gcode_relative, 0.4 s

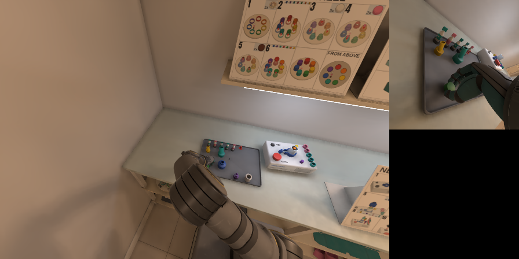R 380 225 24, 0 0 -100, 77 -64 0, 16, tips 13 25 104, 20 53 105, 5 53 105. Base. Head 17 49. Camera 14 183 734, 63 19 -75, 29 -96 0

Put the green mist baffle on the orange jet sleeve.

G91 G1 X21.9 Y-49.8 Z57.7 A0.0 B0.0 C0.0 S1.2
